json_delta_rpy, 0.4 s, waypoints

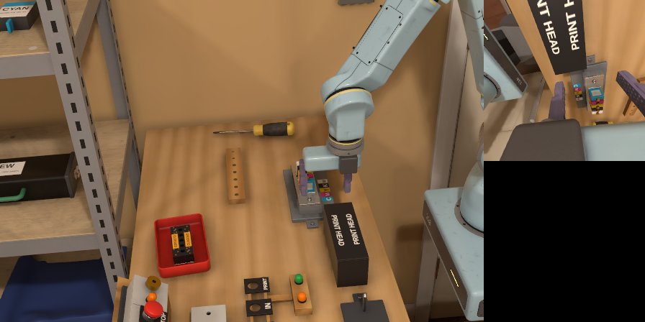R 390 33 970, 0 0 -100, 100 -1 0, 72. Base. Camera 592 1047 1755, -1 -82 -57, -100 5 -7

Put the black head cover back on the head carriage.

{"arm": {"position": {"x": -23.1, "y": 81.0, "z": -5.6}, "rotation": {"roll": 0.1, "pitch": 0.1, "yaw": 0.0}}, "base": {"forward": 0.0, "left": 0.1, "turn_left": 0.0}}
